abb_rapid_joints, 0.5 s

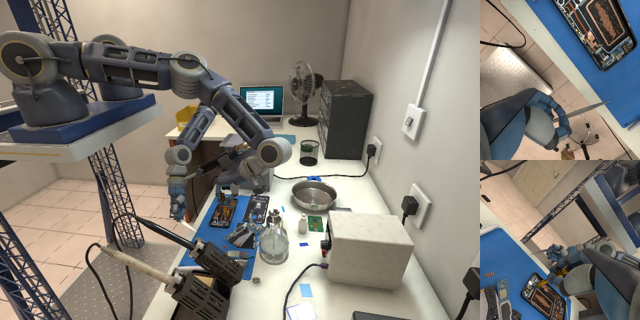R joints -28 97 -54 60 -123 -100 -22, 634 -102 106, -20 2 -98, -98 7 21, 0, tips 20 36 102, 20 49 106, 4 41 103, -9 32 50. L joints 32 111 40 117 19 -31 46, 468 -117 23, 15 -94 -31, 10 -30 95, 0, tips 15 -31 90, 16 -42 92, 6 -37 58, -8 -35 50. Torso joints 723. Camera 813 -630 516, -21 87 -45, 98 20 -6
T_ROB_R: MoveAbsJ [-28.1,97.3,-53.8,60.4,-122.6,-100.1,-21.9], vmax, fine, tool0;
T_ROB_R: g_MoveTo 0.0;
T_ROB_R: Set_thumb [19.6,36.2,101.7];
T_ROB_R: Set_index [20.2,48.7,105.7];
T_ROB_R: Set_middle [4.3,40.8,103.1];
T_ROB_R: Set_ring [-8.5,32.0,49.6];
T_ROB_L: MoveAbsJ [32.2,110.6,40.5,117.1,18.7,-31.4,45.6], vmax, fine, tool0;
T_ROB_L: g_MoveTo 0.0;
T_ROB_L: Set_thumb [14.9,-30.9,90.0];
T_ROB_L: Set_index [16.5,-42.0,91.8];
T_ROB_L: Set_middle [5.7,-37.1,57.6];
T_ROB_L: Set_ring [-8.4,-35.1,50.5];
Set_torso [722.8];

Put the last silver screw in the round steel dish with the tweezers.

T_ROB_R: MoveAbsJ [-18.7,89.7,-46.0,82.3,-93.6,-95.6,3.5], vmax, fine, tool0;
T_ROB_R: Set_thumb [15.5,40.6,100.1];
T_ROB_R: Set_index [18.5,41.2,103.1];
T_ROB_R: Set_middle [4.5,40.8,103.1];
T_ROB_L: MoveAbsJ [32.1,110.7,40.4,116.9,18.7,-31.4,45.5], vmax, fine, tool0;
T_ROB_L: Set_thumb [15.6,-34.0,88.6];
T_ROB_L: Set_index [16.9,-39.0,90.1];
T_ROB_L: Set_ring [-8.4,-35.1,50.4];
Set_torso [723.7];
